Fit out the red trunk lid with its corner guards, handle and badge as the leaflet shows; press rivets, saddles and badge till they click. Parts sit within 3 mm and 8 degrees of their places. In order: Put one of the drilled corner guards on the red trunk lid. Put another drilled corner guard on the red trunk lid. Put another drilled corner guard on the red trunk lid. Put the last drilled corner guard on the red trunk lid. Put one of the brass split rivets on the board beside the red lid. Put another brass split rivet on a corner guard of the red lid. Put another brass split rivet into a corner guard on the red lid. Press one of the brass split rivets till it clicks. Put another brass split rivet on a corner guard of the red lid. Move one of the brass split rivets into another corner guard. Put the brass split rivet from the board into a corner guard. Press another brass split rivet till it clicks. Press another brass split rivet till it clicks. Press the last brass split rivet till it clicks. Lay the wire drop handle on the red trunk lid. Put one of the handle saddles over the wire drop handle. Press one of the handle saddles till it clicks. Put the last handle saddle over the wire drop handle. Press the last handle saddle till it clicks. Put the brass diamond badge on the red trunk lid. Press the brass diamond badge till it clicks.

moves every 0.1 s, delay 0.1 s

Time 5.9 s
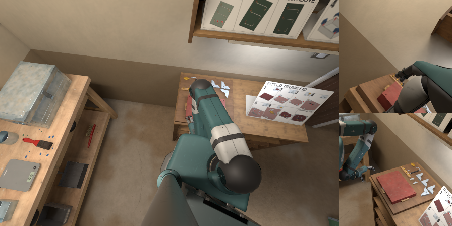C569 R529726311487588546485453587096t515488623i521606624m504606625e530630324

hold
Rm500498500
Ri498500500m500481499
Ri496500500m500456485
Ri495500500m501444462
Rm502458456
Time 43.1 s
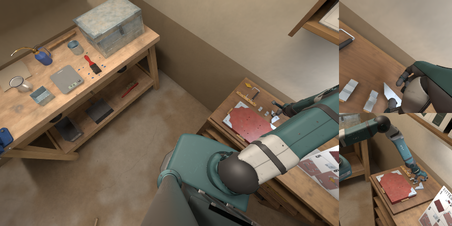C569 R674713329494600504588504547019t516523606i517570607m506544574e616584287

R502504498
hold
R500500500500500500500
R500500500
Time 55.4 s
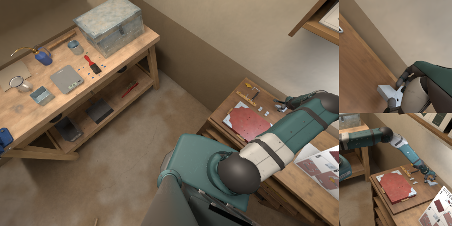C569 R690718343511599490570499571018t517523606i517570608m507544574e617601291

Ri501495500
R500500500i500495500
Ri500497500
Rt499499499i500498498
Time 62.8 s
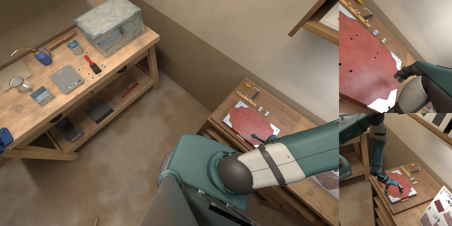C569 R637703284507599487582501557082t515498625i524594625m506597625e611562273

R507501574500484500500t500512500i500488500m500488500
R508502574501486500500t500513500i500488500m500488500
R508503574501487500500t500513500i500488500m500488500
R507503573500488500500t500511500i500488500m500488500
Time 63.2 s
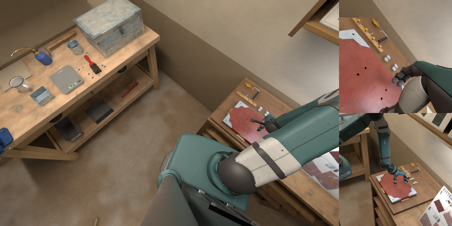C569 R641704314510599489567502574053t515513624i524579625m506583625e605565287

R505505570500489500500t500509500i500488500m500488500
R505507562501492500500t500509500i500495500m500488500
R504509551501494500500t500508500i500495500m500495500
R502509534501496500500t500503500i500497500m500495500
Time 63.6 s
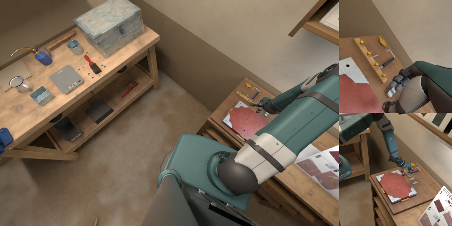C569 R644707341511599490555502583028t515525625i524568626m506568626e601573297

R500507518t500499500i500499500m500499500
R499503507t500504499i500497499m500496499
Rt500501500i500499500m500499500
Rt500504499i500497499m500498499
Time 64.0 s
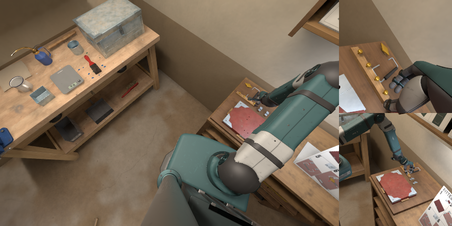C569 R644709348511599491553502585024t515527624i524565625m506566625e601576300

R500500500t501507498i499496499m500497499
R500501500500499500500t500501500i500501500m501500500
R500506502t500498501m500501501
R499510504500499500500m500502501
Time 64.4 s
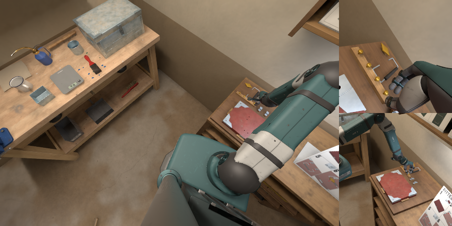C569 R644709348512599491553502585016t516532623i523563625m507563625e601576300

R499512504
R500510502t500505500i500496500m500495500
R500506500
Rt500506500i500496500m500495500
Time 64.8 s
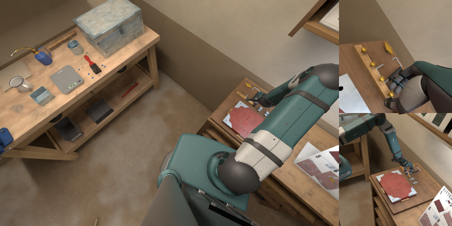C569 R644714349512599491552502585014t515532624i524562625m506561625e602580301

Rt500505500i500496500m500495500
Rt500504500i500501500m500495500
Rt500504500i500501500m500495500
Rt500504500m500494500
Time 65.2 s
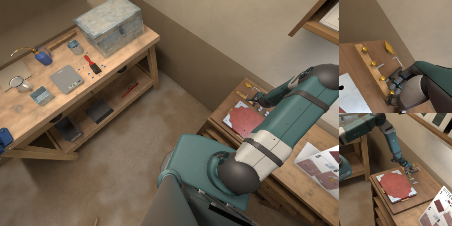C569 R643714349512599491552502585007t516537625i524562625m506556626e602580301

Rt500501499i500498499m500499499
Rt500505498i500496499m500498498
hold
R500498500t500506498i499496499m500497498
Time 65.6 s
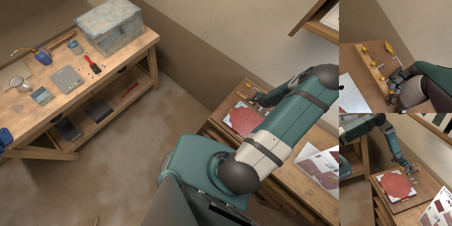C569 R644714349512599491552502585005t516538624i524562625m506555625e602580301

R500490500
R496480500500499500500t500506498i499495499
R480471498500497500500i499497499
R463469496500495500500t500504499m500499500
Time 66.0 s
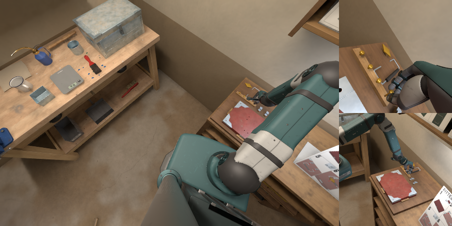C569 R642708349512599491551501586002t515540624i524561625m506553624e600577300

R449480494500493500500t501505499i499496499
R446494494500492500500t501506498m500498500
R461503496499494500500t501507497
R480505498499497501500t501507497i499495498
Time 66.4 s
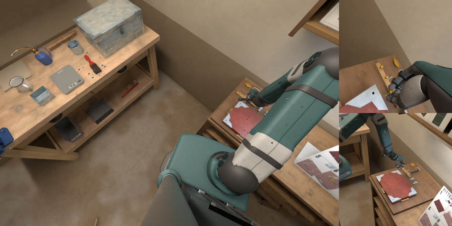C569 R622701346513599493542501591002t516540624i524561625m506553625e592565300

R492504500t500506498
Rt500504499
Rm500499500
Ri500496499
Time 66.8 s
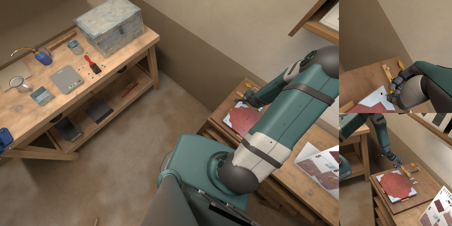C569 R619703346513599492541502591002t515539624i523560625m506552625e590565302

R500500500501500500500
R499503500506505501500
R499506500511510502500
R499507500510509502500
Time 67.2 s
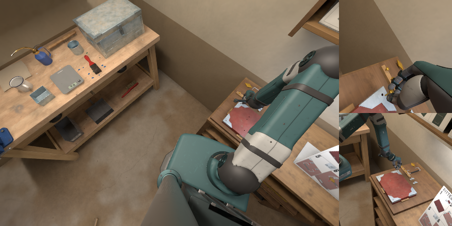C569 R619704347511599497546497589002t515540624i524560625m506553625e590566302

R499507499507506501500
R500508499
R500508500
R500505500
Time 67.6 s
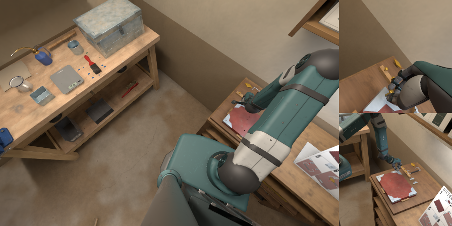C569 R619707347510599505552490585002t515540624i524560625m506553625e592571304

R500502500
hold
hold
R500503500
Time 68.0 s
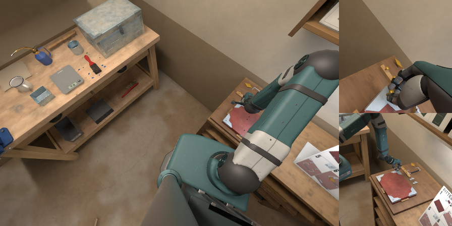C569 R619708347510599505552490585001t515540623i524560625m506552625e592571304

R500505500t501503499m500500499
Rt500501500i500499500m500501500
Rt500499500i500501500
Rt500497500i500503500m500504501
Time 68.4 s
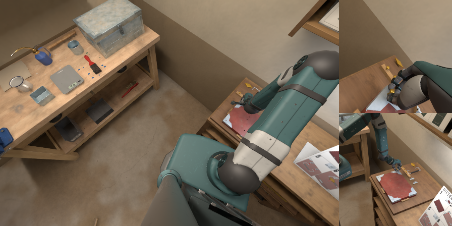C569 R619709347510599505552490585002t515540624i525561625m506553624e592572305

Rt500495500i500505500m500505501
Ri500503500m500506500
Rt500496500i500499500m500506500
Rt500497501m500505500
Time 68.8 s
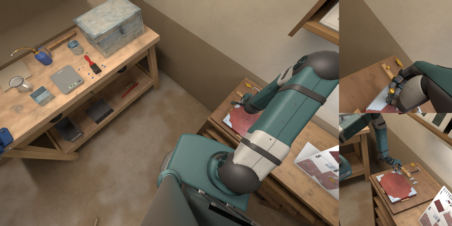C569 R619709347510599505552490585012t515535624i524564625m506559625e592572305

R501499501
R503494504500501501500t500498500i499499500
R505490507500503503500t500499500
R506492509500504505500
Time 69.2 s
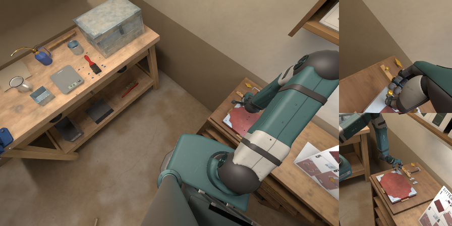C569 R620707348508600505554491584015t515532624i524562625m506562625e592571304

R506496509500505505500
R504503506500503504500
R502508502
R500510500
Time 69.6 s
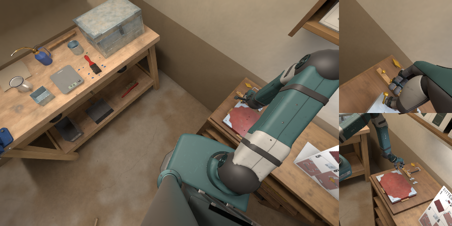C569 R621707351503600504558495581015t515532624i523562625m506562625e592571304

R500509500500500500500
R500506500
hold
Rt501499500
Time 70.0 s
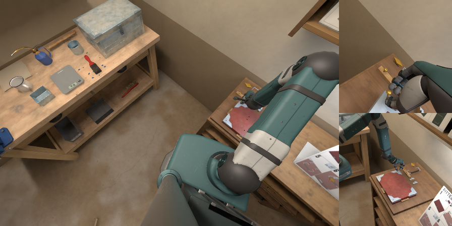C569 R621709351503600504558495581015t515532624i523562625m506562625e593573305

hold
R500502499t501496500i500503500m500503500
R499495498t501496501
R498486496499500501500t501495501m500502500
R496482490498501502500t500498500
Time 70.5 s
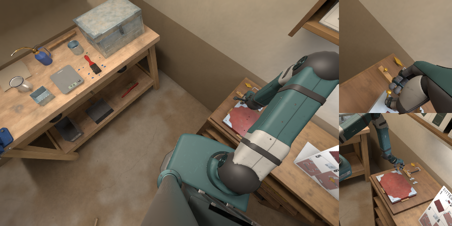C569 R621708350503600504558495581021t515529624i523565625m506565625e592570303

R495485486497501502500t499500500
R496492490497500502500t500501500
Rt500501500
hold
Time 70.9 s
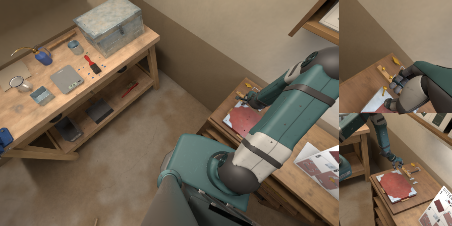C569 R619703346500600500559499581022t515528624i524565625m506565625e591566301

hold
R500504507500499500500
R500508513
R500511513500499500500
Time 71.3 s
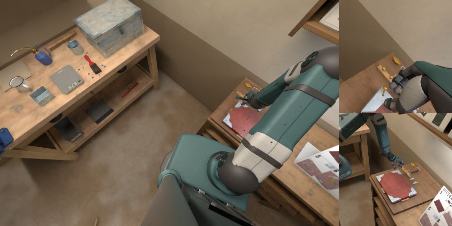C569 R619703347500600500558500581021t515529624i524565625m506565625e591566302

R499511509500499500500
R499509504
R500508501
R500505500
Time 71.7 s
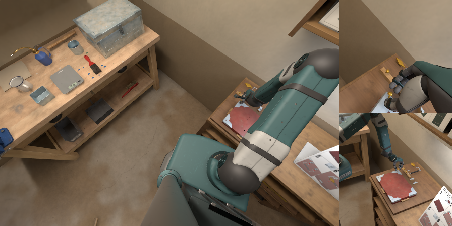C569 R619708351500600500557500582021t515529624i524565625m506565625e591571305

R500502500
hold
Rt500505500i500496500m500495500
hold
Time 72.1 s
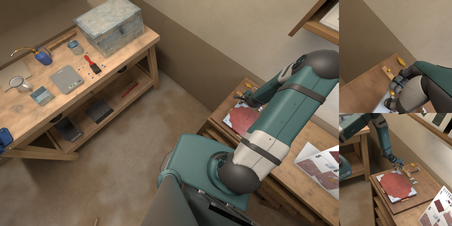C569 R619709351500600500557500582021t515529624i524565625m506565625e591572305

Rt500505500i500496500m500495500
Rt500505500i500495500m500495500
Rt500504500m500495500
Rt500504500i500495500m500495500
